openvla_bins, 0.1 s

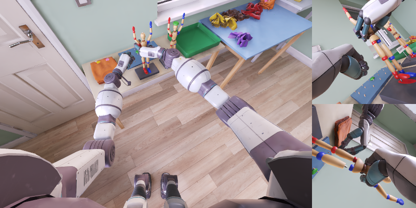R -92 -404 849, -35 -80 49, -94 26 -24, 5, tips 22 45 152, 32 67 153, 9 74 153. L -180 -331 953, 25 -42 87, -18 87 47, 0, tips 21 -52 153, 34 -64 154, 9 -66 154. Base. Camera 1516, 0 -47 -88

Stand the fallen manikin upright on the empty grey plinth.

129 128 129 128 130 128 0 128 128 128 128 128 128 128 128 128 128 128 128 128 128 128 0 128 128 128 128 128 128 128 128 128 128 128 128
